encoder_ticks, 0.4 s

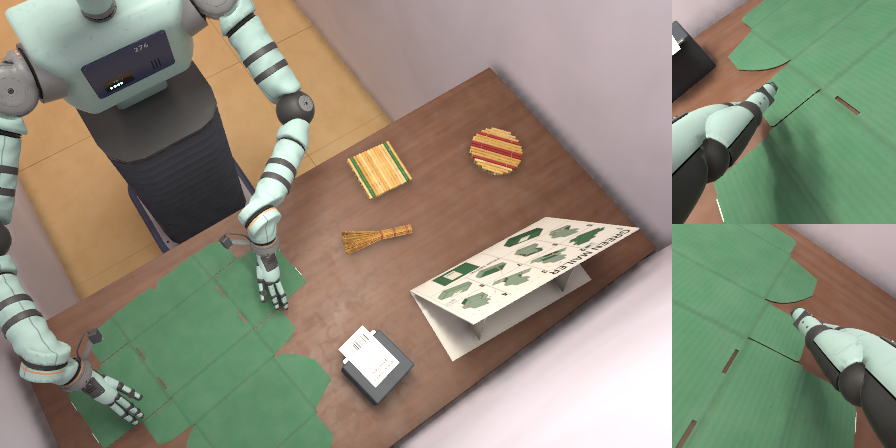R joints 53 51 -28 59 92 -76 34, 633 -363 846, -18 28 -94, 98 -2 -19, 25, tips 47 87 62, 22 121 81, 3 129 86. L joints 62 21 -48 74 63 -82 86, 591 2 819, -18 -28 -94, -98 -3 19, 23, tips 47 -88 62, 22 -118 85, 3 -128 86. Torso joints 226. Base. Camera 959 -75 2051, -29 23 -93, 56 83 3
2652,2632,1725,2723,3089,1186,2432,25,47,87,62,22,121,81,3,129,86,2758,2290,1498,2887,2761,1111,3025,23,47,-88,62,22,-118,85,3,-128,86,226,0,0,2048

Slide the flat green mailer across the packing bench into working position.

2683,2580,1731,2579,3083,1227,2316,25,46,88,62,22,122,80,3,129,86,2757,2291,1498,2890,2758,1112,3029,23,47,-88,62,22,-120,81,3,-129,86,227,0,0,2048
